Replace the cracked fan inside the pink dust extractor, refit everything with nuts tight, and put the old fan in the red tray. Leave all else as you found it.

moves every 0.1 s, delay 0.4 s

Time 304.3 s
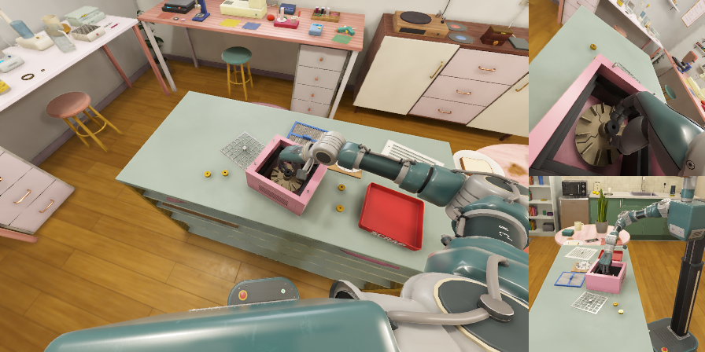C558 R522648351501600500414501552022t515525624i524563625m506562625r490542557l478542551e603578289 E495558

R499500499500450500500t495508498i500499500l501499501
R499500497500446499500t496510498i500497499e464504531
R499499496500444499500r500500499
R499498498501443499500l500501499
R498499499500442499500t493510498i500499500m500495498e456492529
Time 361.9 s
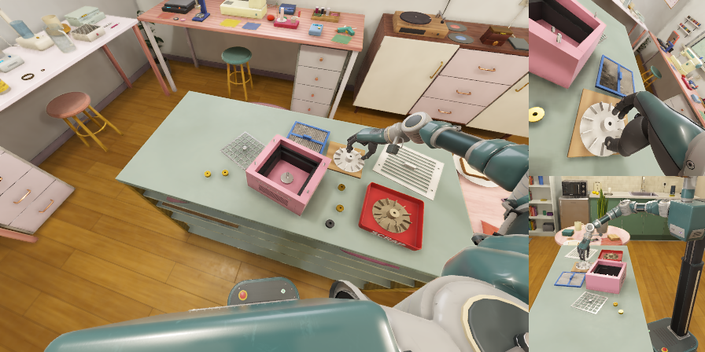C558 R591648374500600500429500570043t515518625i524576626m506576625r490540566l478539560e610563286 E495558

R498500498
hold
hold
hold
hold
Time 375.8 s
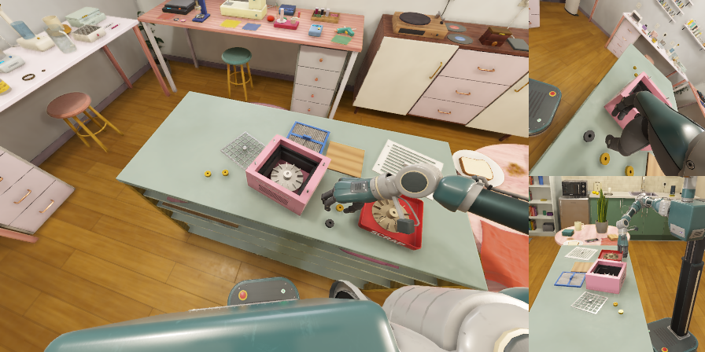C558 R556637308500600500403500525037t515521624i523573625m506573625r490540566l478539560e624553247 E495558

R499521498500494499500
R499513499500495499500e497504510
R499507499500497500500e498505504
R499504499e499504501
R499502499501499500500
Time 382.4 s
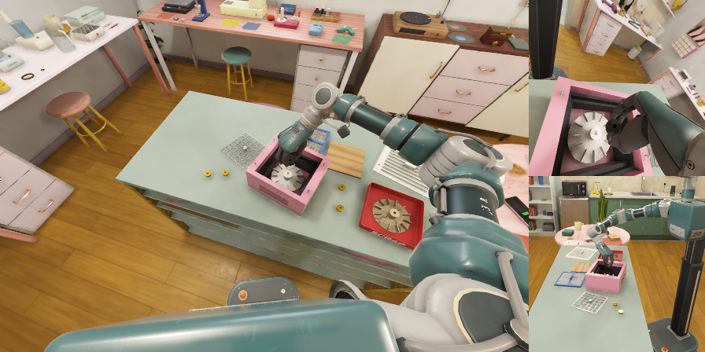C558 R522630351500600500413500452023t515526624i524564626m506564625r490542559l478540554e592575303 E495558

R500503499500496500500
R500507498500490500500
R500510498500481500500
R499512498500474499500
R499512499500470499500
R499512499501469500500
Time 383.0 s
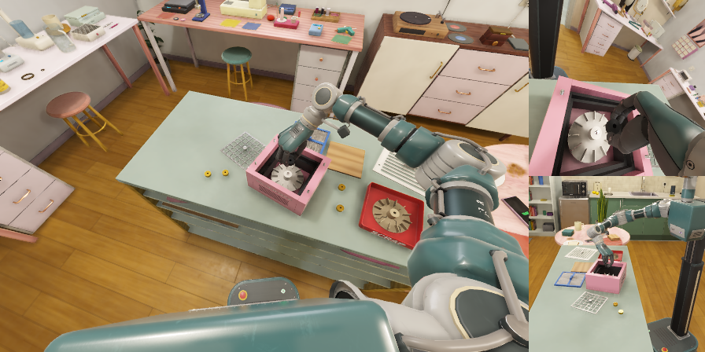C558 R522630351500600500413500450023t515526624i524564626m506564625r490542559l478540554e591576303 E495558

R499512498501469500500
R500512498500468499500e475499513
R499512499500468499500e475497513
R499512499500469499500
R499511499501470499500
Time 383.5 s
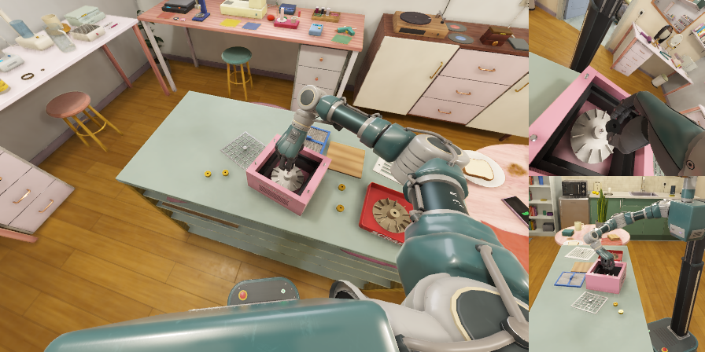C558 R523637351499600500450500413023t515526624i524564626m506564625r490542559l478540554e578579311 E495558

R499508499501471500500e483495508
R499505499500478500500e487490508
R499503499500486500500e491493506
R499501499500493500500
hold
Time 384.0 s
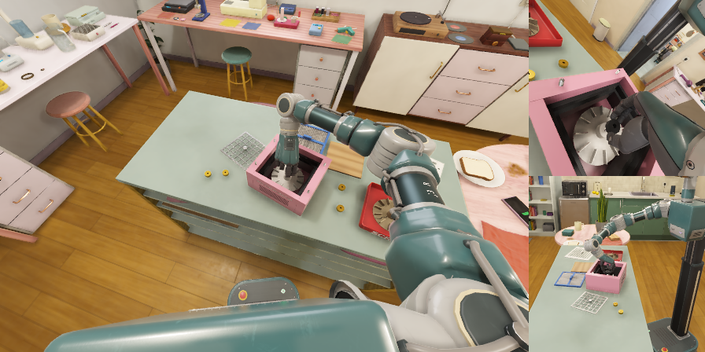C558 R523644351500600500505500400023t515526624i524564626m506564625r490542559l478540554e568577316 E495558

hold
hold
R499501499
R499504499
R499505498
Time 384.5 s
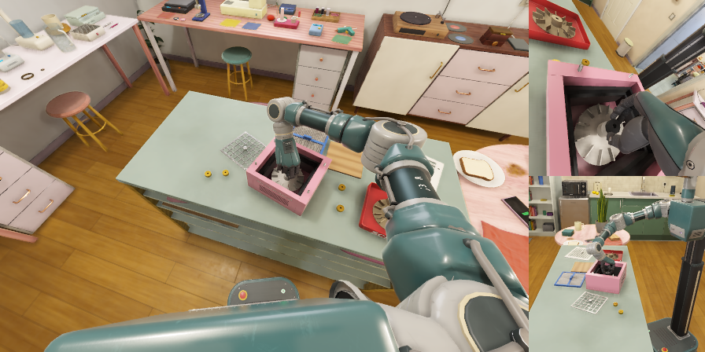C558 R523645351500600500524500403023t515526624i524564626m506564625r490542559l478540554e566576318 E495558

R499505498
R499503499
R499502499
hold
hold
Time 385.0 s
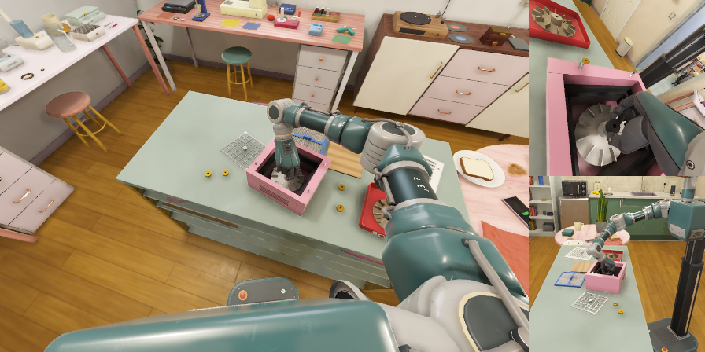C558 R523647351500600500524500403023t515526624i524564626m506564625r490542559l478540554e565577318 E495558

R499501499500522500500t502506499i499495498m500499500l500501499
R499501499500544500500t502507499r500500499e520507490
R500501499500554500500r500501498
R499500499500555500500
R499500499500555500500l501500499e539505477
R499500499500555501500
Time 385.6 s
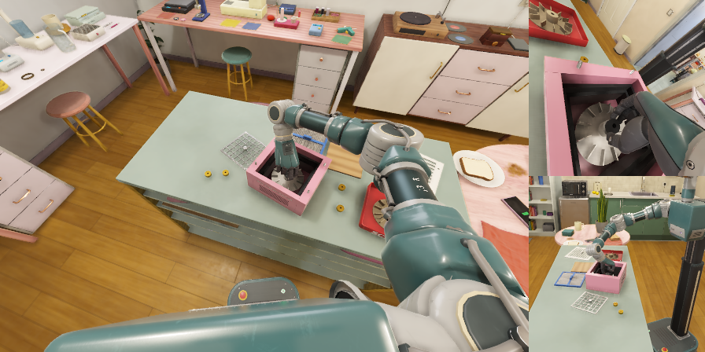C558 R523648351500600500512500401023t515526624i524564626m506564625r490542559l478540554e566578317 E495558

R500500499500555501500
R500500499500555501500e540498468
R500500499500554501500
R500501499500551501500
R499501499500546501500
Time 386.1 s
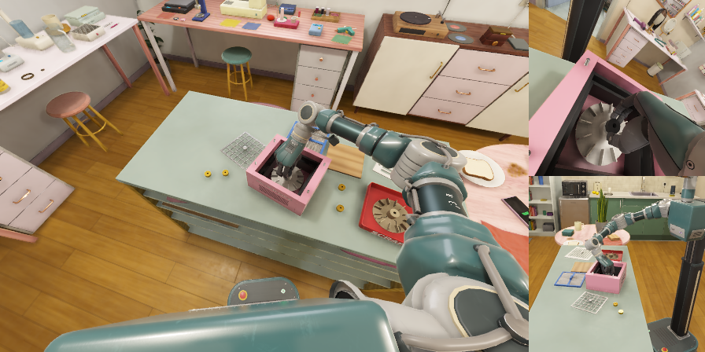C558 R522648351501600500418501443023t515527624i524564625m506564625r490543558l479541552e589581303 E495558

R499500498500540501500
R499500498500537501500e512501485
R499500498500537501500e507516481
R499500498500538501500e500530479
R499500499500540500500e493540478
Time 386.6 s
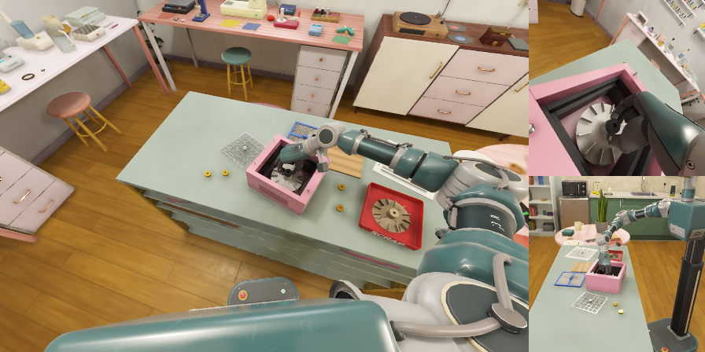C558 R522649351501600499405501531022t515527624i524564625m506564625r490543558l479541552e602578291 E495558

R499500499500546500500e485544482
R500500499501552500500
R500500499501555499500
R500500499500555499500
R500500500500555500500
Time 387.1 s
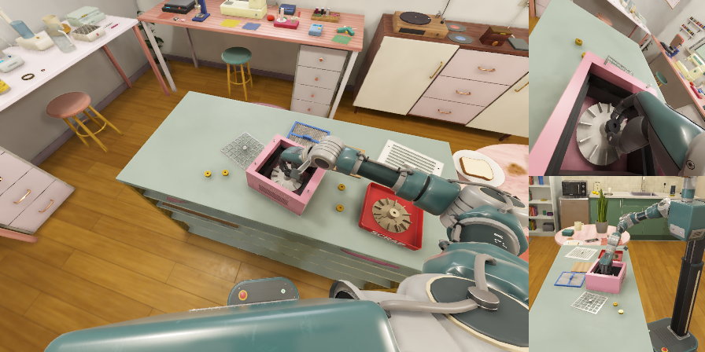C558 R522649351500600499448501585023t515527624i524564625m506564625r490543558l479541552e600593282 E495558

R500500499500552500500t502505499i500496499e453527512
R500499499500534499500t501502500i500499500m500499500
R500499499500514499500t500499500i500501500m500501500
Ri500502500m500502500
Rt501499500i500503500m500503500
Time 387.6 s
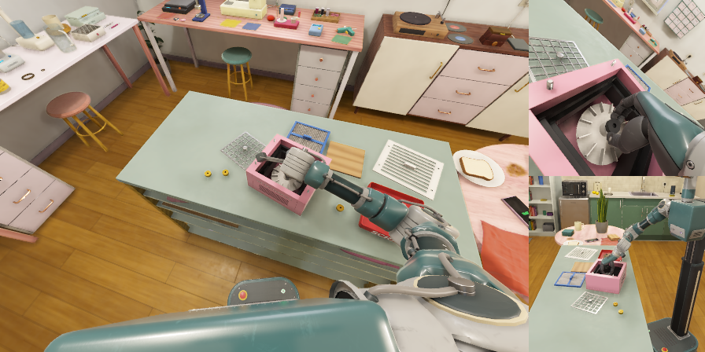C558 R523648351499600500533501594023t515526625i524564625m506564625r490543558l479541552e585609283 E495558

Rt500498500i500503500m500503500
Rt500496500i500505500m500505500r500499501l500500501
Rr500500503l500499502
Rt500499500m500503500r500500504l501497503
R499500499500497500500r500500504l500499505
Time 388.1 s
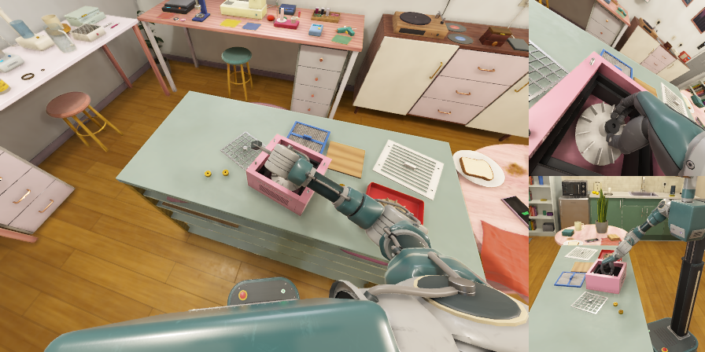C558 R523648351499600500560500580027t515524625i524566625m506566625r490543558l479541552e577613285 E495558

R498499500500478499500r499500503l500500504
R498499500500457499500
R499498500500447500500r500500502l500500502e548468490
R498499499501445500500
R498499499501446500500r500499501
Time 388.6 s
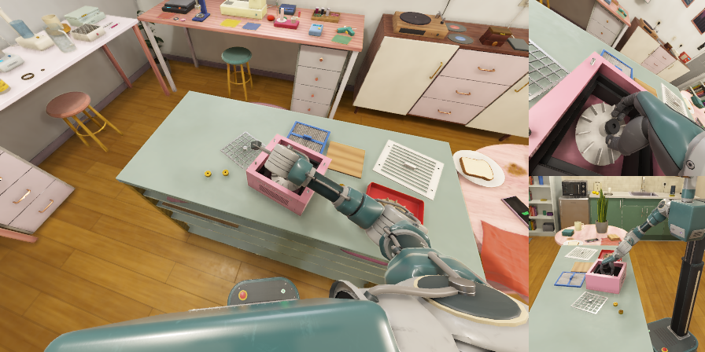C558 R523648351500600500556500583035t515522625i524571625m506571625r490542562l479539557e580611284 E495558

R497499498500448500500r500499501
R497498498500452501500e522459510
R498499499501456501500r500499501e516453519
R500499500501459501500e509456522
R501499500500462500500e501467521
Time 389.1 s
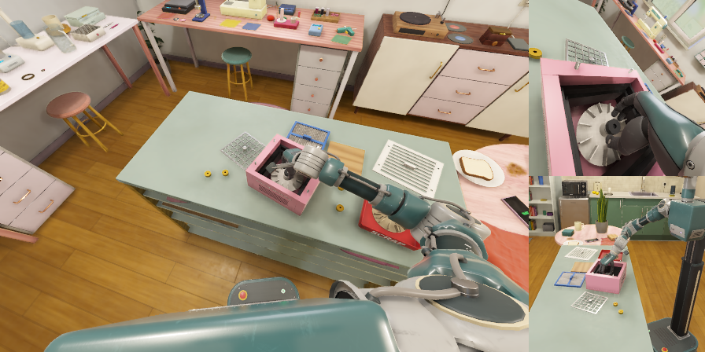C558 R522649351501600499465501594035t515522625i524571625m506571625r490542565l478539559e599595282 E495558

R500498500500464500500
R499498499501463500500
R498499498500458501500
R499499499500454500500
R498499499500450500500
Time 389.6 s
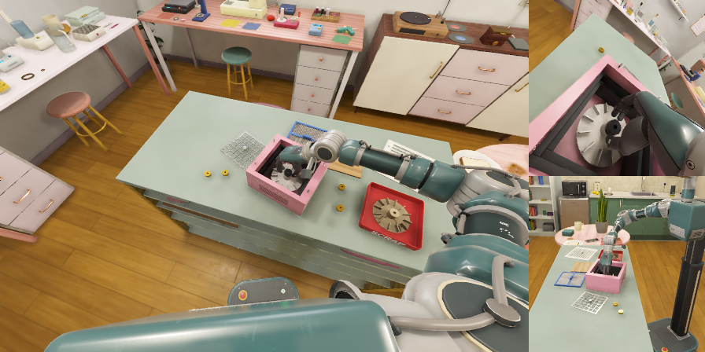C558 R522649351501600499410502543035t515522625i524571625m506571625r490540566l478539559e602577292 E495558

R499499498500447500500e464502530
R499499498500445500500
R500499498501445499500
R500500498501445499500
R500500499501445499500t500504500i500498500m500498500e460493523
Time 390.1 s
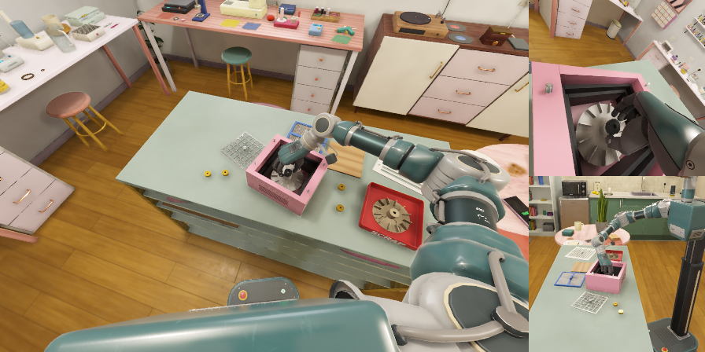C558 R522648351500600500407500462035t515522625i524571625m506571625r490540566l478539559e589580303 E495558

R500500499501445498500t500506500i500495500m500495500
R501499499501448498500t500506500
R501499499500465499500t500501499i500495500m500495500
R500500498500485499500t500500499i500495500m500495500
Ri500495500m500495500
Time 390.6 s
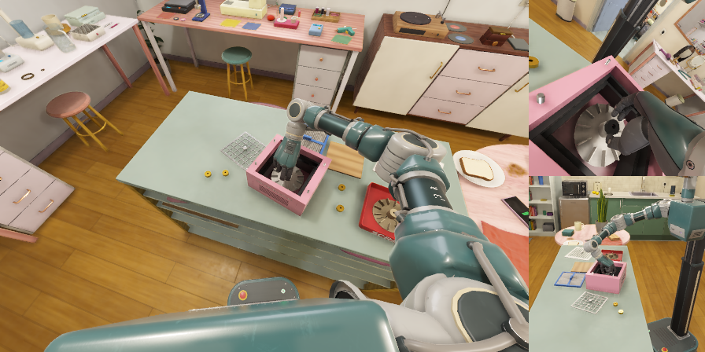C558 R522648350499600500482500402032t515524625i524570625m506570625r490540566l478539559e569578316 E495558

R500500499i500495500m500495500
Ri500501500m500495500
Rt501504499i499498499m500499499
R499500500501502500500t501509498i499496498m500498498r500500498l501500498
R499500500501520500500t501513497i499493498m500496497r500500497e507500498
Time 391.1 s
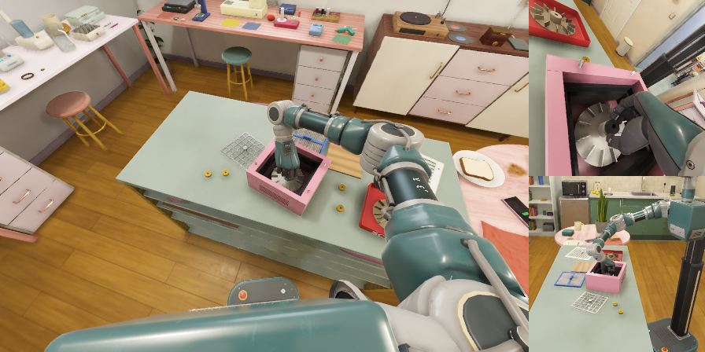C558 R523648350499600499524500403024t515524624i524563626m506562625r490540566l478539559e565577318 E495558

R499500499500541500500t501510498r500500497l501500497
R499500499500552500500r500500497
R499499499500554500500t502510498m499494498r500500497l501500498e534507482
R499499499500555500500t503510498r500500497l500500498
R499500499500555501500r500500497l500500498
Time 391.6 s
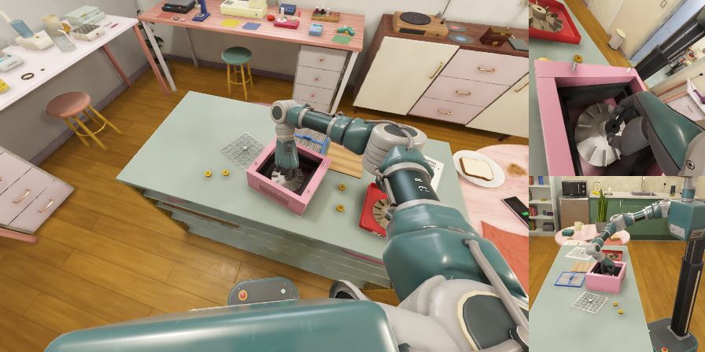C558 R523648350500600500495500400021t514526624i524563625m506562625r490540563l479539557e569578316 E495558

R500500500500555501500m500495498l500500498e541501471
R500500500500554501500r500501497l500501498
R500500499500553501500
R500500499500551501500
R500500499500546501500r500501499l500501499e523490480
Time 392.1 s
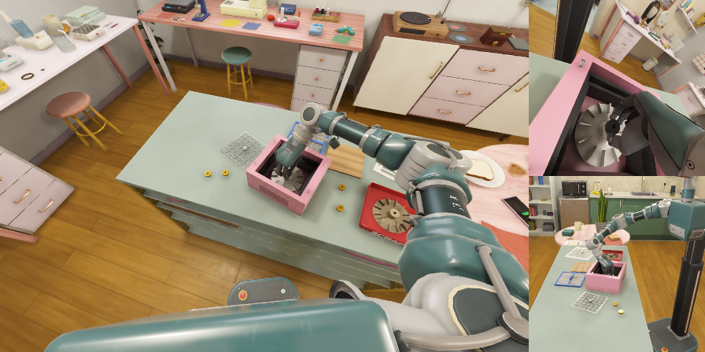C558 R522648351501600500413501450021t514526624i524562625m506561625r490540559l479539554e588580304 E495558

R500500499500540501500
R500500498500537500500e512500485
R499500498500537500500r499501499l500501499e507517481
R499499498500538500500e502529479
R499499498501539500500e495538478
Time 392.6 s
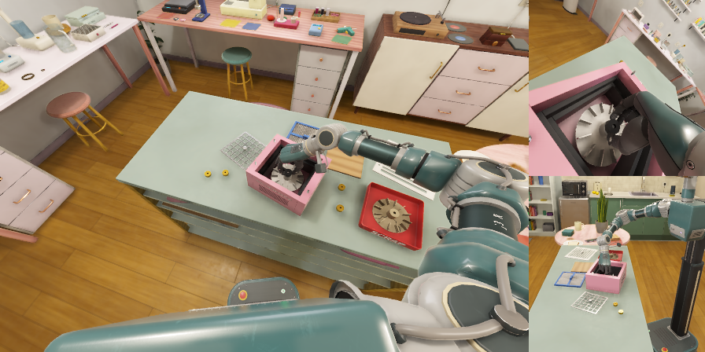C558 R522649351500600499404501528021t514526624i524563625m506562625r490541557l478541552e601578294 E495558

R500500498501545500500e487543481
R500499499500551500500
R500499499500554500500
R500499499500555500500
R500499499500555500500
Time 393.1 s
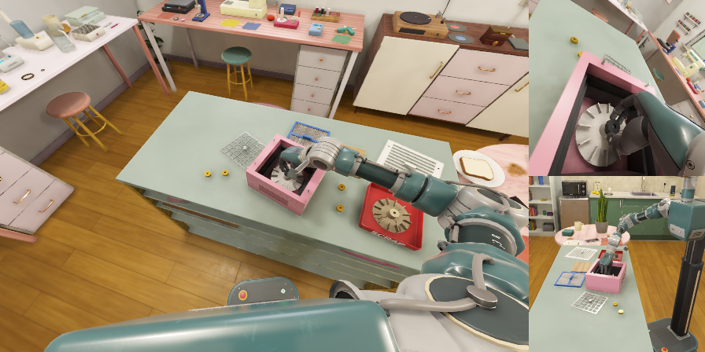C558 R522649351500600499445501584021t514526624i524563625m506562625r490542556l478542551e603587284 E495558

R500499499500553499500t502508499i499494499m500496499r500501500
R499499499500536499500t501503500i500498500m500499500e466516510
R499499499500515499500t500501500i500501500m500501500r500499500
R499499499499504499500t501500500i500502500m500502500r500499500
R499499499499499499500t501499500i500503500m500502500
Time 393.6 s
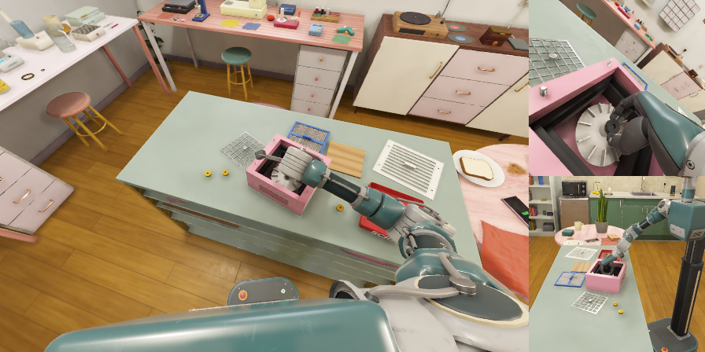C558 R523648352499600500547501588022t514525624i524562625m506561625r490543556l478542551e581610285 E495558

R499500499500481499500t501498500i500503500m500503500
R499500499501459500500t501496500i500506500m500506500r500500501l500500501
R499499499501448500500i500506500m500507500r500499504l501498504
R499499498501445500500t500499500r500499503l501497504e544465491
R497499498501445500500t500502500r500499506l500499503
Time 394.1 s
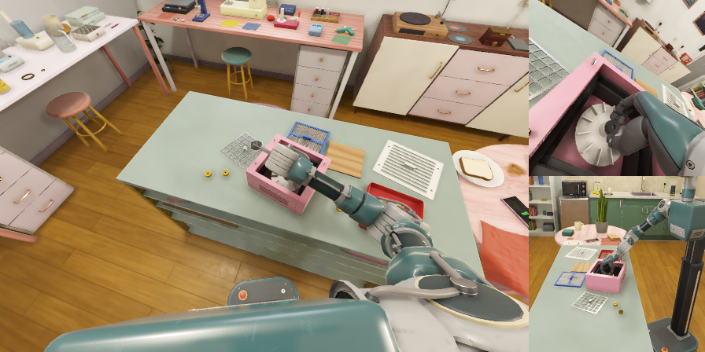C558 R523649351500600499550500587027t514523624i524565626m506564625r490542556l478542551e581610285 E495558

R498499498500447500500i499501500l500500502
R498499499500452500500r500500504e521461509
R498499499501457501500r500500502l501500502e515456517
R499499499501460501500r500500502e508458521
R500499499501462500500r500500502l500500502e501466521
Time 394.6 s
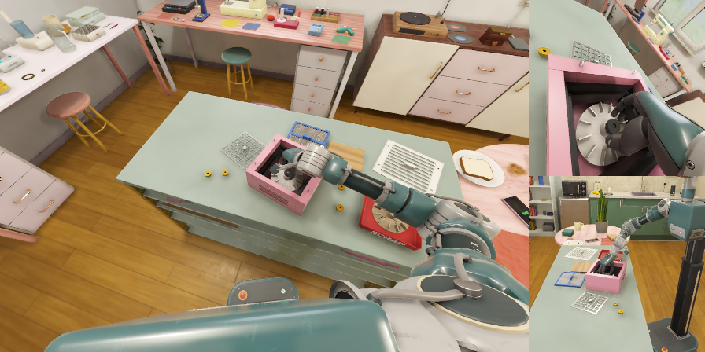C558 R522649351501600499457501590034t515522624i524571626m506571625r490540562l478540555e600594282 E495558

R500499499501464500500l500500502
R500499499500464500500
R499499498500459500500
R498498499500454500500l501499501
R498499498500451500500
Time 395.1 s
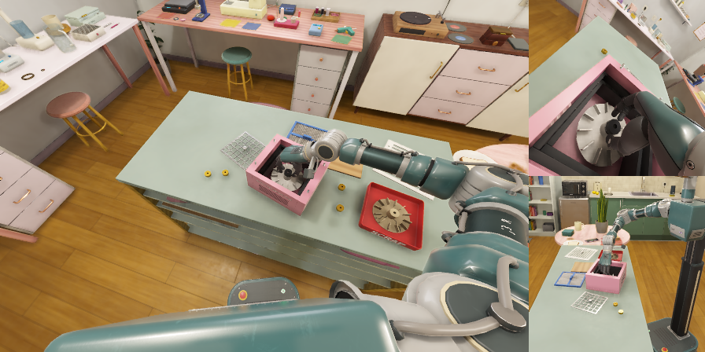C558 R522649351501600500410501545034t515522624i523572626m506571625r490540566l478540558e603577290 E495558

R498499498500448500500e465503529
R499499498501446499500
R499499499501445499500
R500500498500445499500
R500500498500445499500t500502500i500498500m500499500e459494524
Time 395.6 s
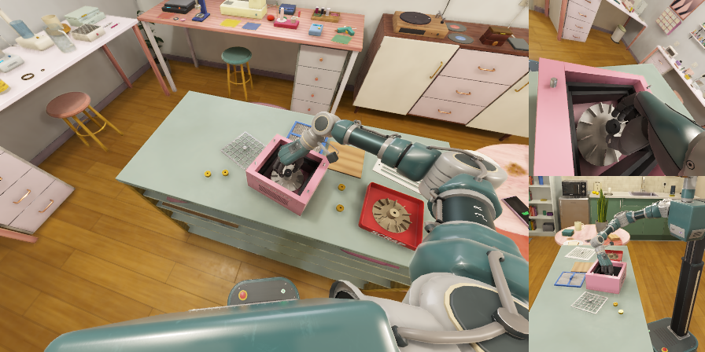C558 R522649351500600500410500457034t515522624i523572626m506571625r490540566l479539560e590580303 E495558

R501500499501445499500t500505500i500494500m500495500
R501499500501446498500t500505500i500494500
R501499499501461498500t500501500i500494500m500495500
R500500499501482499500t500499500i500494500m500495500
R500500499501495499500i500493499m500495500
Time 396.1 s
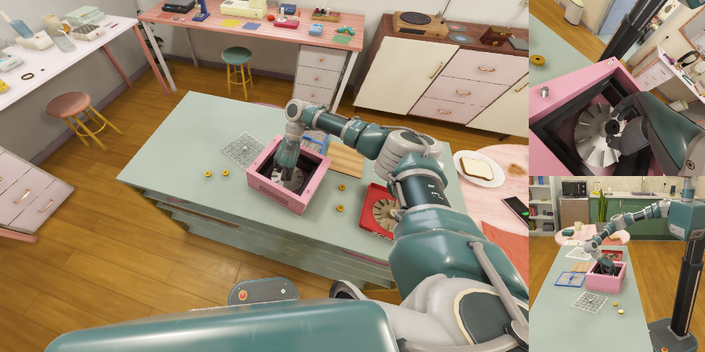C558 R523648350498600500488500401030t515524625i523569626m506569625r490540566l479539560e570578315 E495558

R500500499i500499499m500495500e497497502
Rt500505499i500497499m500500499
Rt501511498i499495499m500499499r500500498l500500498
R499500500500501500500t501512497i499494498m500498498r500500497
R499500499500516500500t501509498i499494498r500500497l501500497
